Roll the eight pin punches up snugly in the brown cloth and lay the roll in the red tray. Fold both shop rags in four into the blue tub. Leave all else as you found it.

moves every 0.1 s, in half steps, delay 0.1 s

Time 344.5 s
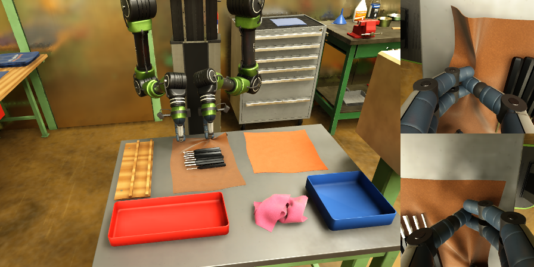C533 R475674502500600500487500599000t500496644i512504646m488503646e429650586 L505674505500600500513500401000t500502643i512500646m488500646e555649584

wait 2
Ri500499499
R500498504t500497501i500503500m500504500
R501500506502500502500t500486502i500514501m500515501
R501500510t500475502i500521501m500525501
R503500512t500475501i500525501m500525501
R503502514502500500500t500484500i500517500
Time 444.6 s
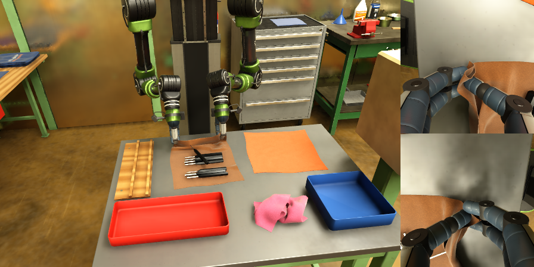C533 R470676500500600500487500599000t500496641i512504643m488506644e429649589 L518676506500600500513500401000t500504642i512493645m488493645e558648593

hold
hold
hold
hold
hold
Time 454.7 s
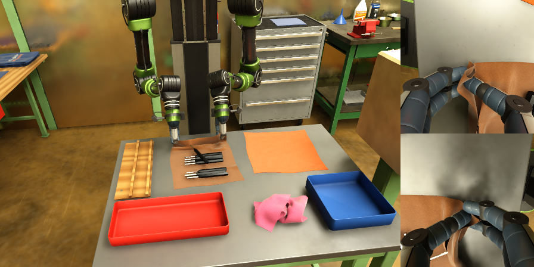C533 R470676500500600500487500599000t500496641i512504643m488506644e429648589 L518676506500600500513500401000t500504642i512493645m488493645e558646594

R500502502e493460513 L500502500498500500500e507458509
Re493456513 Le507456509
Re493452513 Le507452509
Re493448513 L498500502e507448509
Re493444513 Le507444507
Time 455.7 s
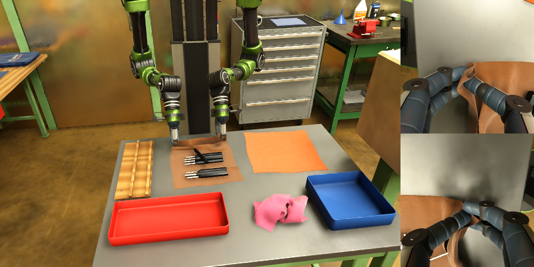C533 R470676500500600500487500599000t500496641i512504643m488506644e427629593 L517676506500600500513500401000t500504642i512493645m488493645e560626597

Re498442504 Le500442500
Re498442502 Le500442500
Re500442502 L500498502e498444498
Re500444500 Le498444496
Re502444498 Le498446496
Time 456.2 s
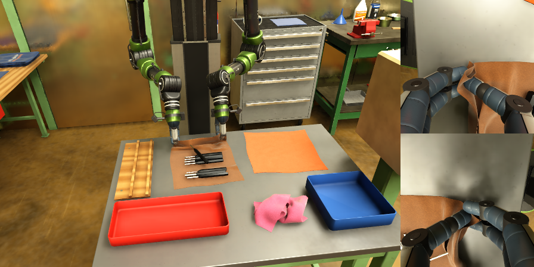C533 R470676500500600500487500599000t500496641i512504643m488506644e427617593 L517676506500600500513500401000t500504642i512493645m488493645e560615597

Re502444498 Le495446494
R500498502e502444496 Le495446494
Re502450496 Le495452492
Re502458496 L500498502e495458494
R498498502e502466496 Le497466494
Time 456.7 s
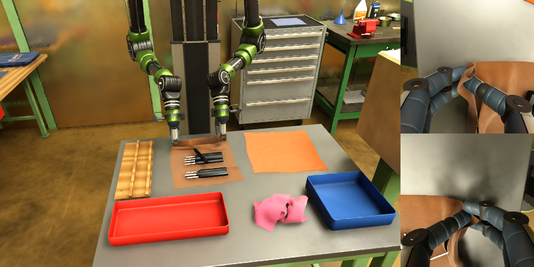C533 R470676500500600500487500599000t500496641i512504643m488506644e427606592 L517676506500600500513500401000t500504642i512493645m488493645e559604596

Re502472498 Le498474496
hold
Re502484498 Le498484496
hold
hold
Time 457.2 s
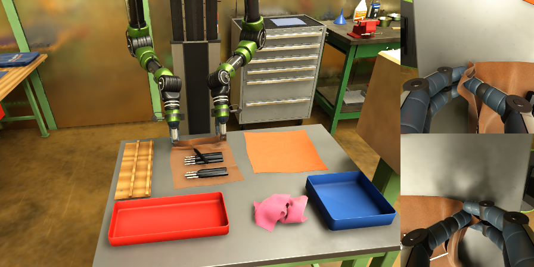C533 R469676500500600500487500599000t500496641i512504643m488506644e428601591 L518676506500600500513500401000t500504642i512493645m488493645e559599595

hold
hold
hold
hold
hold
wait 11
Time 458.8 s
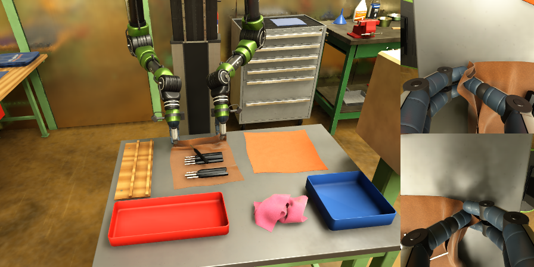C533 R469676500500600500487500599000t500496641i512504643m488506644e428600591 L518676506500600500513500401000t500504642i512493645m488493645e559598595

hold
hold
hold
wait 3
Lt500487493i500513494m500513494
Lt500498499i500503498m500503498
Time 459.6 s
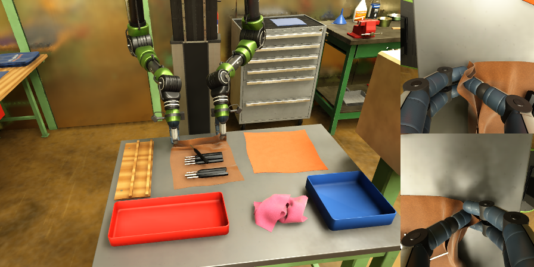C533 R469676500500600500487500599000t500496641i512504643m488506644e428600591 L518676506500600500513500401000t500504642i512493645m488492645e559598595

Lt500511503i500492501m500493501
Lt500515504i500489502m500490502
Lt500515504i500489502m500489502
Lt500507501i500494501m500494501
Lt500502500i500498500
hold
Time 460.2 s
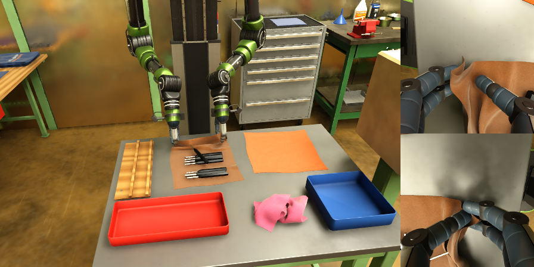C533 R469676500500600500487500599000t500496641i512504643m488506644e428600591 L518676506500600500513500401020t500519646i512482646m488482647e559598595

L500498502
Lt500501500i500499500m500499500
L500490502
L498482504t500501500m500499500
L498470504t500502500i500498500m500498500
L497464506t500501500i500499500m500499500
L496464504498490500500t500502500i500498500m500498500
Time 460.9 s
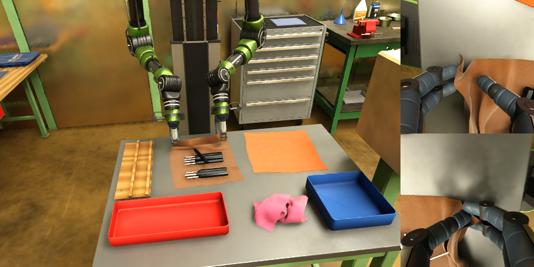C533 R469676500500600500487500599000t500496641i512504643m488506644e428600591 L517673506500600500513500401024t500521645i512480646m488480647e559598596

L496470500496476500500t500501500i500499500m500499500
L495476492494464501500t500501500i500499500m500499500
L493482485494456501500t500501500i500499500m500499500
L492484479492452501500
L490486475492452501500
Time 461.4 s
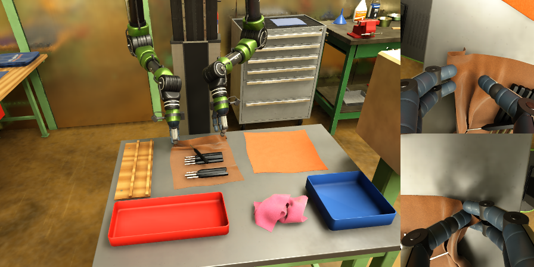C533 R469676500500600500487500599000t500496641i512504643m488506644e428600591 L516668505500600497532497405027t500523645i512479646m488479647e560598594

L487488471492452503500t500501500i500499500m500499500
L487490469492452503500
L487492469492452501500i500499500m500499500
L487494469492452501500
L485494471494452501500
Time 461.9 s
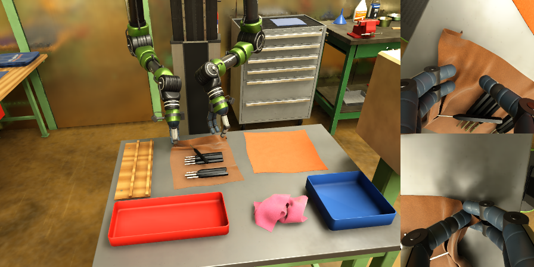C533 R469676500500600500487500599000t500496641i512504643m488506644e428600591 L514666499500600491561493421029t500524645i512477647m488478647e556600587

L485496471494454503500
L483498471496454504500
L483500471497454506500
L483500471497454506500
L481500472497454506500
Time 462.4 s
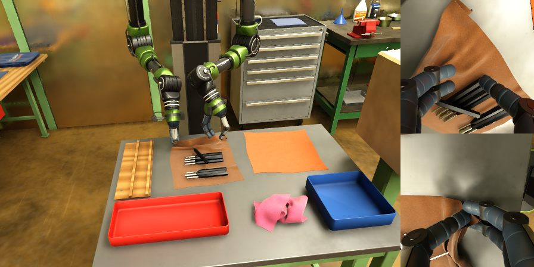C533 R469676500500600500487500599000t500496641i512504643m488506644e428600591 L511666493501599488583493445029t500524645i512477647m488477647e549601578

L479498470496454504500
L479500470496454504500
L479500470496454504500
L479500470496454504500
L479500470497454506500
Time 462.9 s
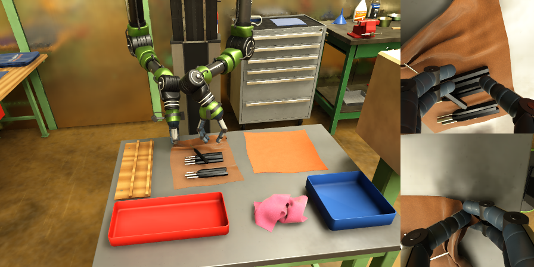C533 R469676500500600500487500599000t500496641i512504643m488506644e428600591 L507666487502599486596495474029t500524645i512477647m488477647e542601569

L479500470497456506500
L479500470499456506500
L477502466501454506500
L477506464505454506500
L476510460506454505500
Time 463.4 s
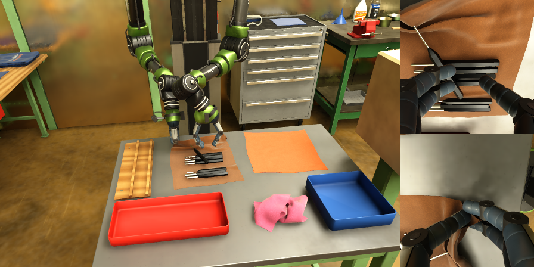C533 R469676500500600500487500599000t500496641i512504643m488506644e428600591 L503666480502599485600499505029t500524645i512477647m488477647e534599558

L476512460506456505500
L477512462507456507500
L481510468507454507500
R502498502 L486508477507454507500
L491504485506464505500
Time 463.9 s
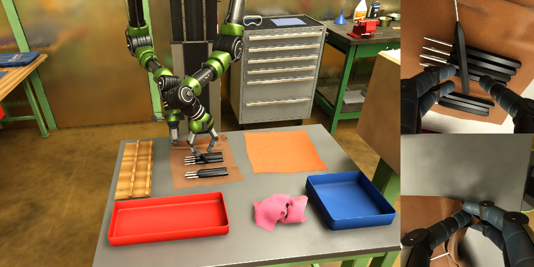C533 R469676500500600500487500599000t500496641i512504643m488506644e428600591 L498669472502600491593502536029t500524645i512477647m488477647e526594544

L495502492504478504500
hold
L500498502500496500500
hold
hold
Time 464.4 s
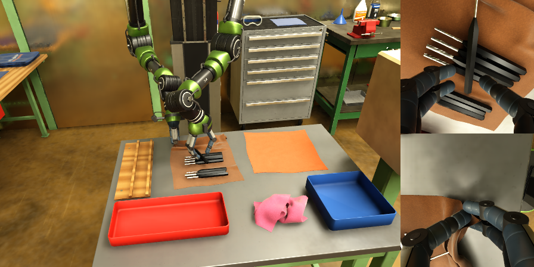C533 R470676500500600500487500599000t500496641i512504643m488506644e428600591 L497670471501600493588502548029t500524645i512477647m488477647e524592538

hold
L502504502502500500500
L502510502504500502500t500499500m500501500
L502516502506500501500i500501500
L502520502506500501500i500501500
L504520504506500501500t500496499i500503499m500504499
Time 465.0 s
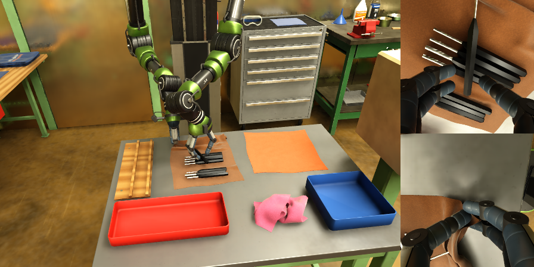C533 R469676500500600500487500599000t500496641i512504643m488506644e428600591 L497671471501600495588502548029t500523645i512477647m488478647e524591537

L504518502506500501500t500499500i500501500m500501500
hold
L502504502502500500500
hold
Lt500498500i500503500m500503500
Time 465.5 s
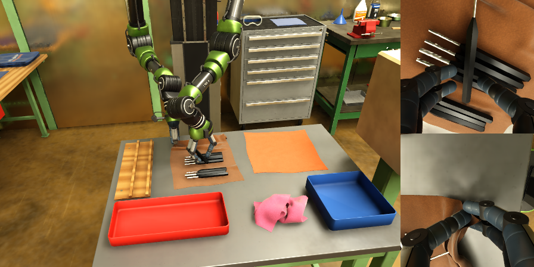C533 R470676500500600500487500599000t500496641i512504643m488506644e428600591 L497674471500600498588501548025t500522645i512479646m488479647e523589534

Lt500495499i500504499m500505499
Lt500487495i500510497m500511496
Lt500498499i500502499m500502499
Lt500495498i500505499m500505499
Lt500490496i500508497m500509497
